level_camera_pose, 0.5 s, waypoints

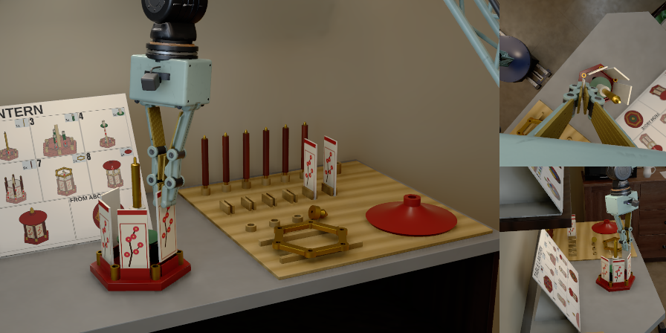R -152 507 1380, -7 99 -13, -87 1 50, 2. Camera 675, 0 31 95, 100 0 0
R462627595493599487413501550002

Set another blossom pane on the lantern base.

R462627595492599487414500550000
